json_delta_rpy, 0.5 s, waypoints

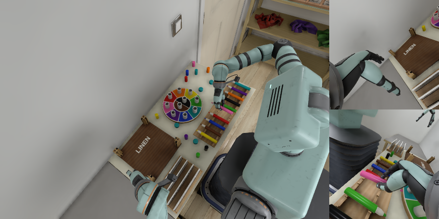R 333 -198 818, -41 1 -91, -4 100 3, 4, tips 13 27 104, 13 52 105, 6 37 57. L 397 328 1006, 0 0 -100, -100 0 0, 81, tips 13 10 103, 18 -89 104, 3 -90 105. Base. Camera 223 294 1684, 37 -32 -87, -80 -59 -12

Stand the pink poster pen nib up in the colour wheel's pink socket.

{"right": {"position": {"x": 48.4, "y": 23.2, "z": 81.2}, "rotation": {"roll": 7.0, "pitch": -18.9, "yaw": 6.7}, "grip": 0.00, "thumb": {"thumb_x": 1.2, "thumb_y": 11.4, "thumb_z": -3.7}, "index": {"index_x": 1.4, "index_y": -9.6, "index_z": -3.3}, "middle": {"middle_x": 0.1, "middle_y": 0.1, "middle_z": -4.4}}, "left": {"position": {"x": 0.2, "y": 0.2, "z": -0.3}}, "base": {"forward": -0.1, "left": 0.0, "turn_left": 0.0}}
